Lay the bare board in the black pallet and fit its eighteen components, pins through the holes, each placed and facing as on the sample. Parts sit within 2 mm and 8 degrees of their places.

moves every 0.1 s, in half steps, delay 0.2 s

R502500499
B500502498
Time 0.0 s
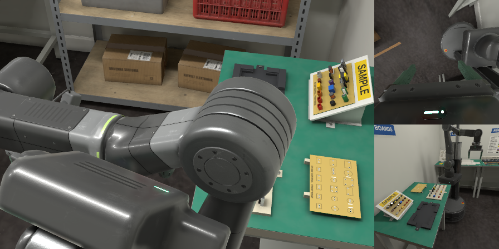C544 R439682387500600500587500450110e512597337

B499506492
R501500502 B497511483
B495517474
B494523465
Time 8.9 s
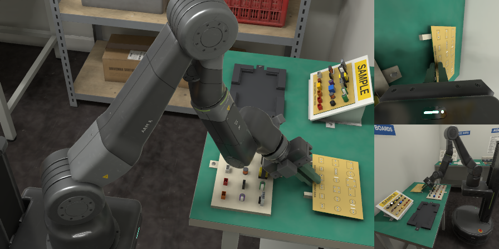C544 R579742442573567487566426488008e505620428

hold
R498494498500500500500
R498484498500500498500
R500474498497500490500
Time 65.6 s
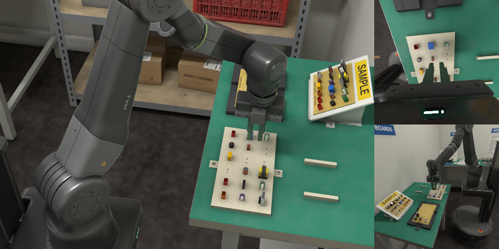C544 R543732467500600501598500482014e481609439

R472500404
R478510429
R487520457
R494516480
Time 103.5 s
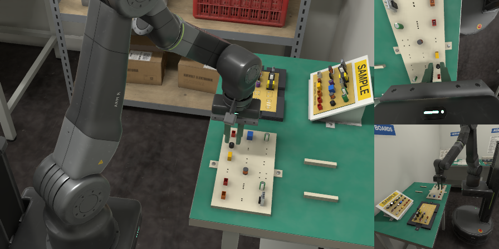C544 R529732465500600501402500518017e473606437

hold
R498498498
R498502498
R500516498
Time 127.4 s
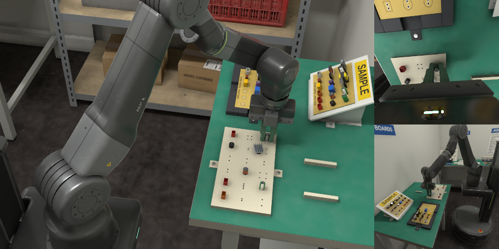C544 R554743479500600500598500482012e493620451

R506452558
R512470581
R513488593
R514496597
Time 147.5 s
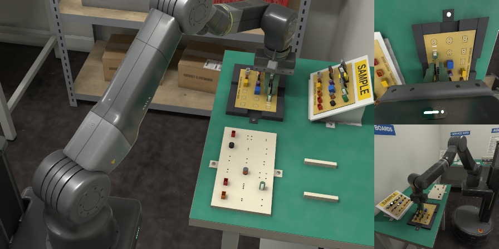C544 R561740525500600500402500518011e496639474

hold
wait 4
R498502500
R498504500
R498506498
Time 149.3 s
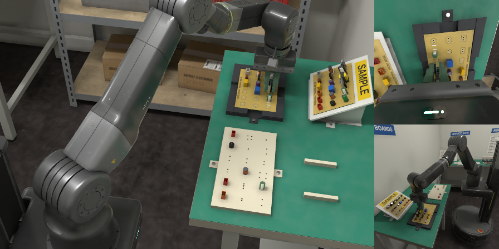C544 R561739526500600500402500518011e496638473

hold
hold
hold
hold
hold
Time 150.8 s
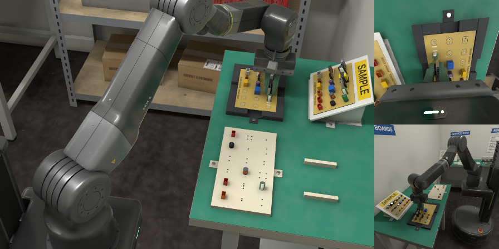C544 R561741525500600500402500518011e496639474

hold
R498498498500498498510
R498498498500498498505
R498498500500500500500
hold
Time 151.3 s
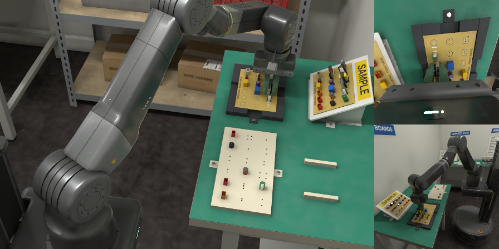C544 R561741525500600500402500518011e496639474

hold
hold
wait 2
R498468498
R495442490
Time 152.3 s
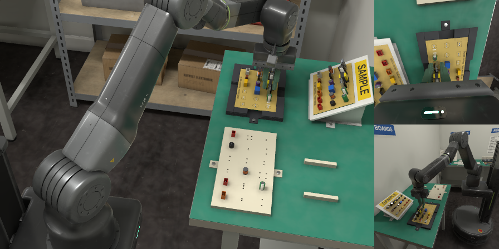C544 R558733519500600500402500517016e494633470

R456498393
R456500393
R455498391
R455498391
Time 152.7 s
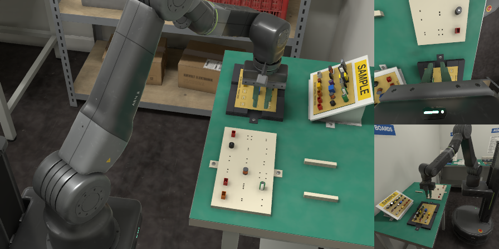C544 R550732500500600500402500517018e487620457

R458498393
R458498393
R456498393
R456500393
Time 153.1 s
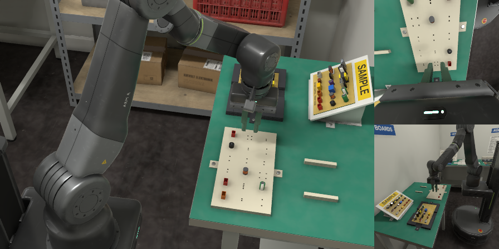C544 R540732474500600500402500517019e480611444

R456500393
R458498393
R458498393
R458502399
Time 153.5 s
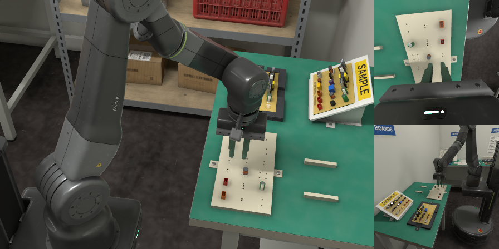C544 R531732451500600500402500517019e473605431

R468510424
R480518453
R492516479
hold
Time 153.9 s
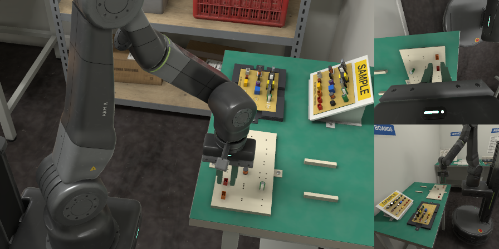C544 R523733433500600501402500518019e467601422

hold
hold
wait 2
R500500500
hold
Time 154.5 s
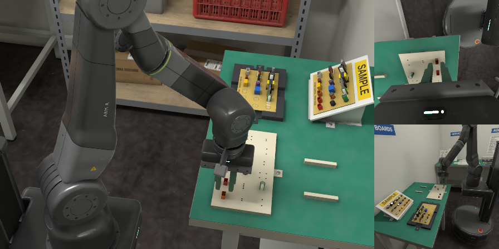C544 R522735432500600500402500517019e468601422

R500500500
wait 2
R498516500
R498532500
R500540500
R500534500
R498520498
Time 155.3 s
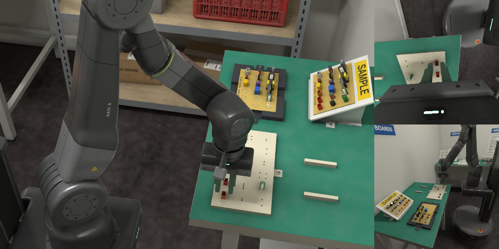C544 R522738432500600500402500517019e471603424

R498506498
hold
R500500500500500500488
hold
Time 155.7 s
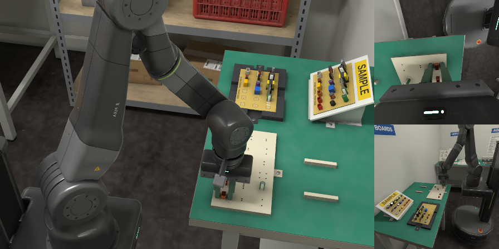C544 R522743432500600500402500517019e476604426

hold
hold
hold
hold
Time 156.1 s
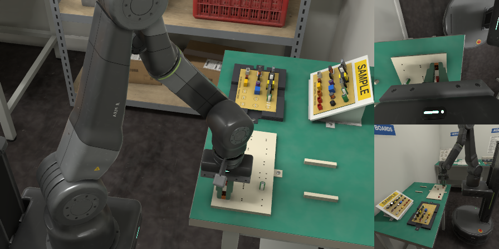C544 R522743432500600500402500517010e476604426

R498472498500500500497
R500448504
R505444534
R513456565
R519474589
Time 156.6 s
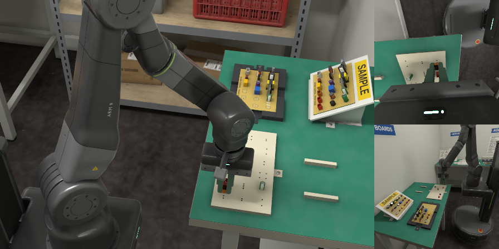C544 R523736433500600500402500518009e471603424

R520490599
R520498603
R522498603
R522498603
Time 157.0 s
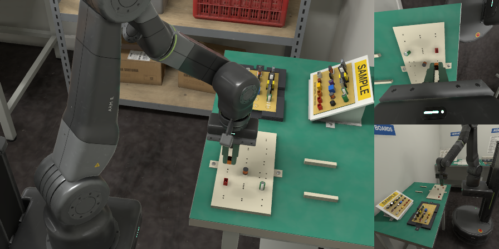C544 R527732452500600499402500517009e469603429

R520498603
R520498603
R520498601
R522498601
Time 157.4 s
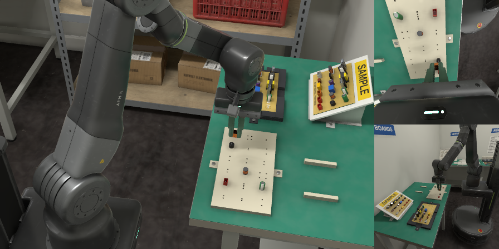C544 R532731475500600499402500517009e474607440

R522498601
R520498601
R520498601
R520498601
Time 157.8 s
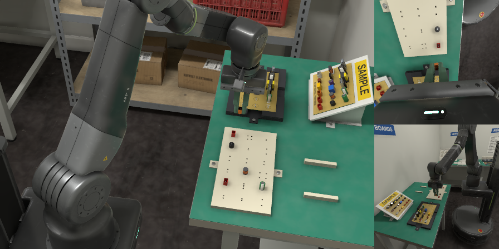C544 R537731497500600499402500517009e478614452

R520498601
R519500595
R516506583
R510520553
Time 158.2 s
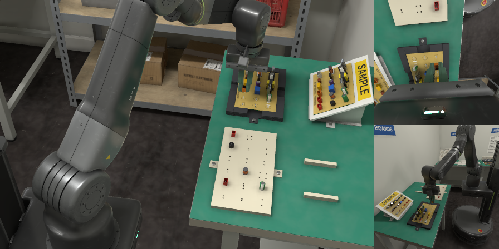C544 R541731516500600499402500517009e482622464

R504530524
R502520506
R500506500
hold
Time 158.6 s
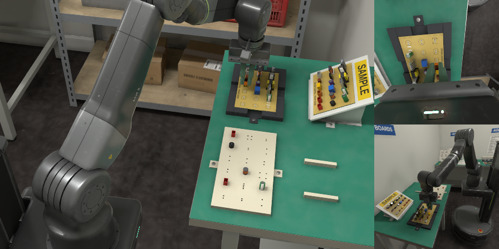C544 R543736529500600499402500517009e485630473

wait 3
R498496498
R498496496
hold
hold
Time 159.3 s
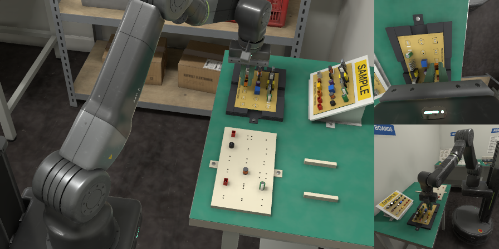C544 R544736529500600500402500517009e486631473

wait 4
R498510498
R498522498
R498522498
R498514500
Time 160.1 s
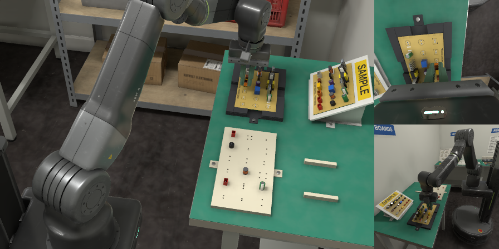C544 R543737529500600500402500517009e486631473

R498508500
R498508498
R500506498
R500506498
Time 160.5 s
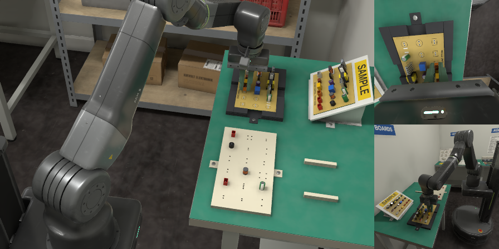C544 R543741529500600500402500517009e486632474

hold
hold
hold
R498498498500500500505
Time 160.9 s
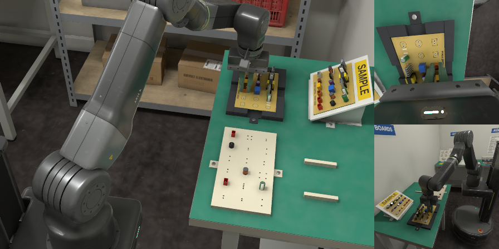C544 R543742529500600500402500517009e487633475

hold
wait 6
R500474498
R499450492
R497446462
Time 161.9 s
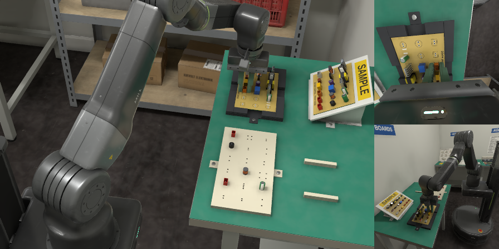C544 R543742529500600500402500517014e487633475

R492458428
R491476408
R490490400500500500507
R492498396
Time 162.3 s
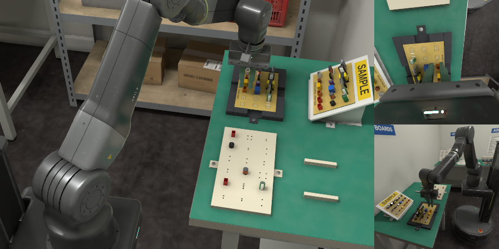C544 R543734523500600500402500517014e484626467

R492498394
R492500394
R492500394
R492498396
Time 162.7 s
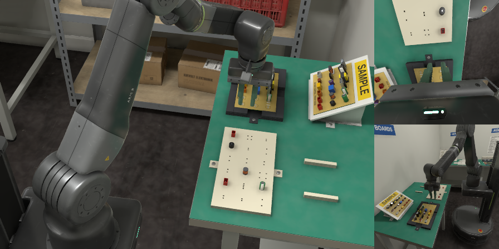C544 R541732499500600500402500517021e482617455

R492498396
R490498396
R490498396
R492498398
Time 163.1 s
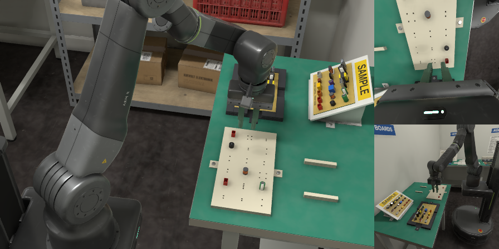C544 R539732477500600500402500517021e479610444

R493502404
R494512428
R497518458
R497514482
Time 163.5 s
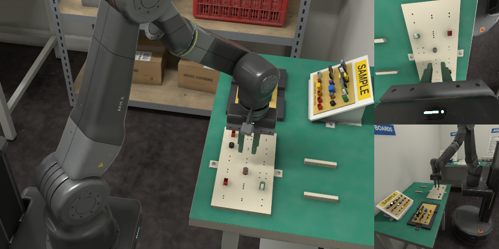C544 R538732458500600500402500517021e477606433

R498504494
hold
hold
R500516500
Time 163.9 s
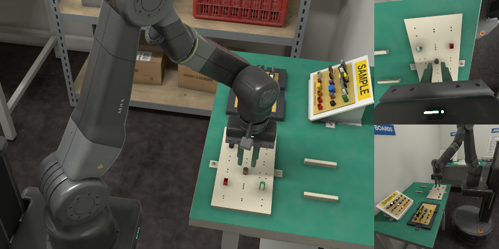C544 R537735450500600500402500517021e478607432

R500534500
R500540498
R498534498
R498520498
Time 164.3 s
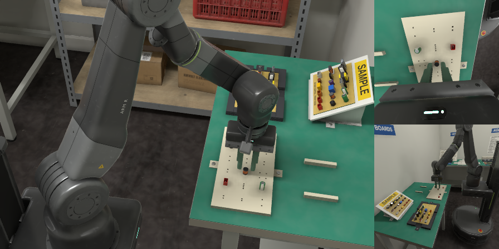C544 R537738450500600500402500517021e481608434

hold
hold
R500498498500500500487
hold
hold
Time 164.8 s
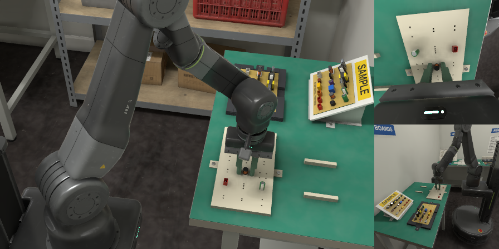C544 R537743450500600500402500517021e484610436

R498498500
hold
hold
hold
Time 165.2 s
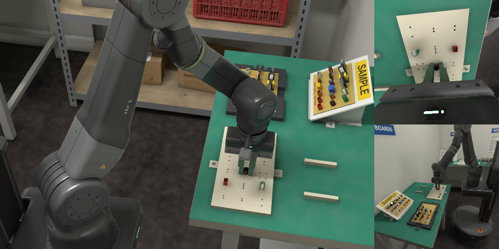C544 R537743450500600500402500517012e484610436

R498500498500500500496
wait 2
R500470500
R500444506
R505440538
R512456573
R520476599
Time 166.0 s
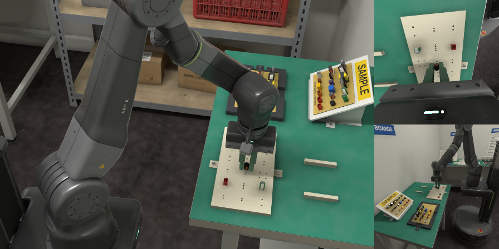C544 R537739451500600500402500517012e480608434

R520492607
R520498609
R520498609
R520498609
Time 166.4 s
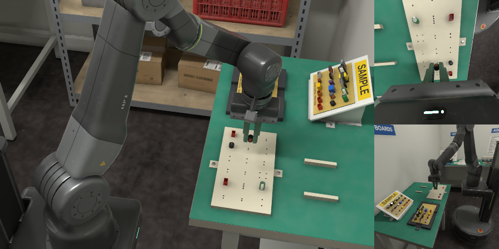C544 R540731467500600499402500517012e480610441

R520498609
R518498607
R518498607
R518500603
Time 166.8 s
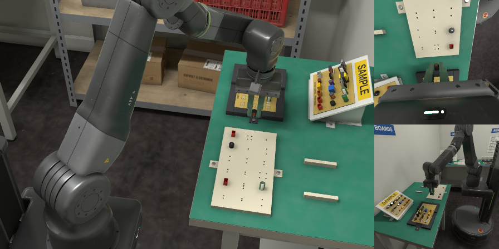C544 R546731494500600499402500518012e484617453

R517504591
R511518561
R504528530
R501520508
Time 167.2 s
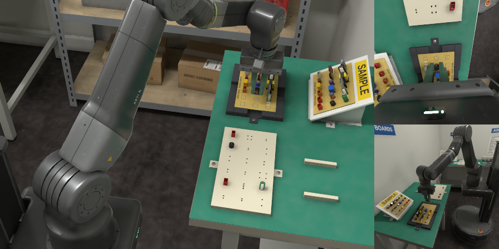C544 R550732516500600499402500517012e488626465

R500506500
hold
hold
hold
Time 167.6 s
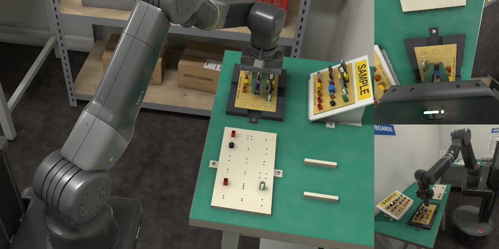C544 R551736520500600500402500517012e490630469

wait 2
R498510496
R498520496
R498522496
R498516498
R498510498
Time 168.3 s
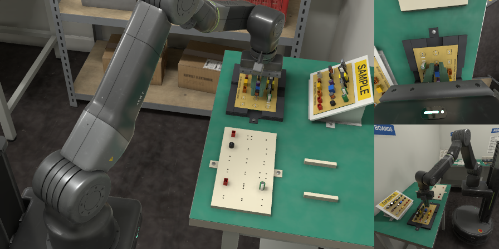C544 R551739520500600500402500517012e490630469

R498506498
R498506498
R500506500
hold
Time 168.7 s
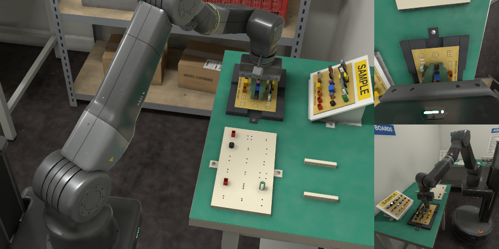C544 R551741519500600500402500517012e491632470

hold
R498498498
hold
R498498498502500498510
R498498498502500500505
R498498498500500500500
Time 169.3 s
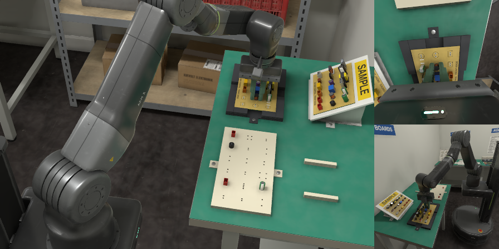C544 R551742520500600500402500517012e491632471

hold
hold
hold
hold
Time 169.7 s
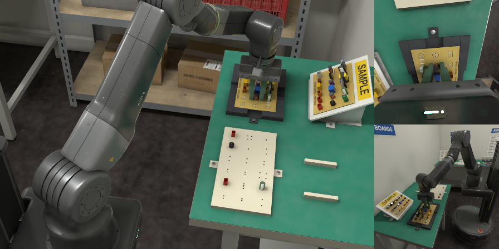C544 R551742519500600500402500517017e491632470

hold
R500476498
R498454494
R484448471
R470456446
R462472425
R457490417
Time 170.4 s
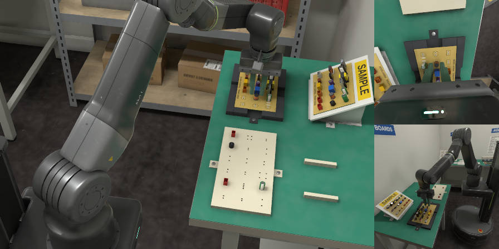C544 R550735517500600500402500517017e488627467

R455498413
R455498413
R455498415
R458502423
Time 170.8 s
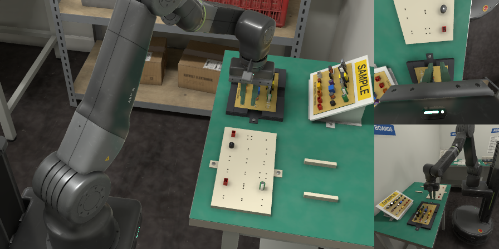C544 R542732503500600500402500517017e482617456

R469510442
R483520465
R493516485
hold
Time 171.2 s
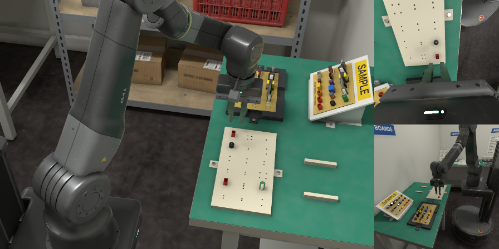C544 R533732485500600500402500517017e476611447

hold
hold
R500514500
R500532500
R498540498
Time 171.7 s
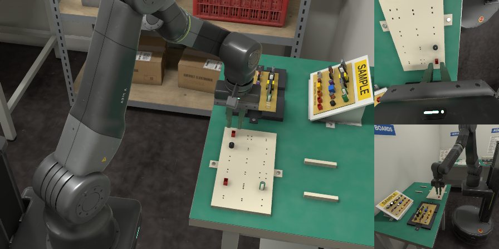C544 R532735483500600500402500517017e477611447

R498534498
R500518498
R500506498
hold
